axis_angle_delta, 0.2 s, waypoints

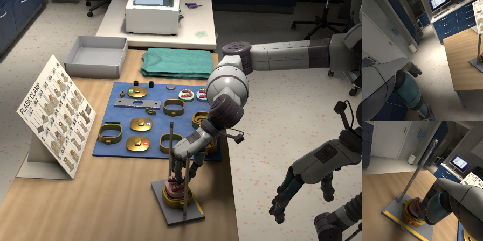R 728 139 92, 13 6 -99, 91 39 14, 0, tips 21 44 153, 25 68 155, 9 56 78. L 476 491 322, 1 0 -100, -92 -39 -1, 119, tips 22 14 152, 30 -130 154, 6 -130 154. Base. Camera 792 1243 1019, -4 -84 -54, -100 2 4

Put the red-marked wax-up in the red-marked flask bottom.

right position: 0.0 0.0 -0.4; rotation: 0.51 0.28 0.81 1.3; gripper: 0.0; thumb: 0.2 1.3 -0.4; index: 0.2 -1.3 -0.5; middle: 0.0 0.0 0.0
left position: 0.0 0.0 0.0
base: 0.0 0.0 0.0
